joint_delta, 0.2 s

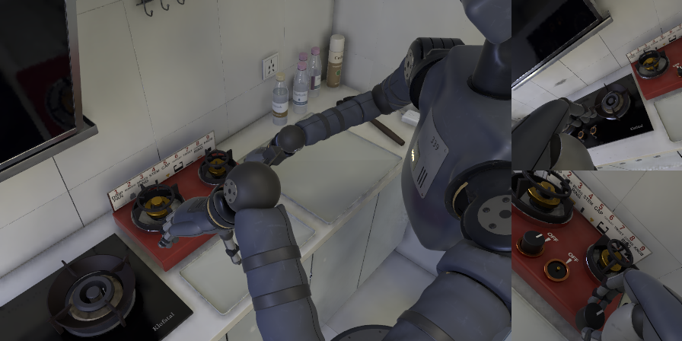R joints 1 47 -27 112 7 -73 70, 453 -336 121, 0 0 -100, 87 -50 0, 27, tips 16 26 124, 24 69 125, 7 68 125, -10 42 56, -22 41 51. L joints 63 46 -46 123 61 -91 38, 494 150 435, 0 0 -100, -91 41 0, 96, tips 15 12 123, 21 -106 124, 4 -106 125, -13 -107 122, -28 -104 102. Torso joints 875. Base. Camera 357 603 1026, 8 -73 -67, -100 -8 -3

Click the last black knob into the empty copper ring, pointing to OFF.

R566495474461546541410485t503529489i497484496m499486495r500500501l500500500 L500500500499500500500500 B500500500
